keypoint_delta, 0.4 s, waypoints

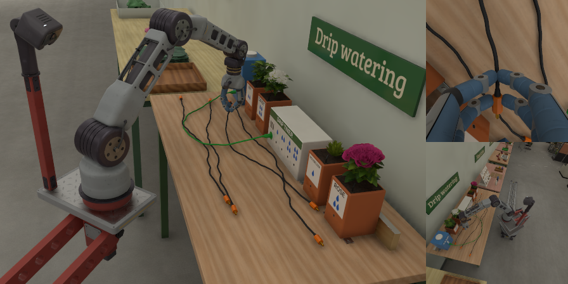R 103 704 1632, 0 100 1, -93 -1 36, 0, tips 18 -6 147, 18 7 148, -18 12 145, -18 -12 145. Base. Camera 777, 2 47 88, 100 -4 0

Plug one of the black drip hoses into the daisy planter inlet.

R508503459502499496512499511t500532477i500454463m500459472r500541472 B500500500
